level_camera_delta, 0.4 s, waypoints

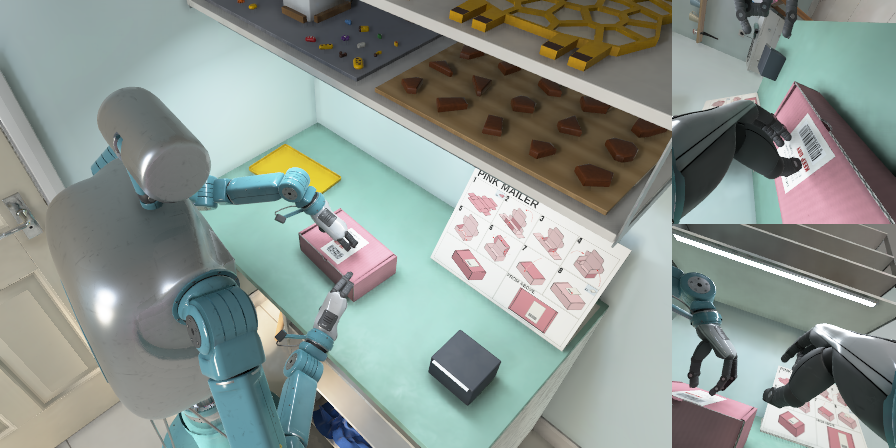R -6 1004 748, 34 31 89, 38 -91 17, 32, tips 15 14 125, 15 79 125, 6 43 74. L -11 1061 939, 26 93 27, -73 0 69, 30, tips 15 -24 125, 21 -69 125, 4 -69 125. Base. Camera 1962, -2 73 69, 100 3 0

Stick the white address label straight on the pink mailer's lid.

R500500500500500500499t500500500i500500500m500500500 L479508484500500500501t500500500i500500500m500500500 B500500500
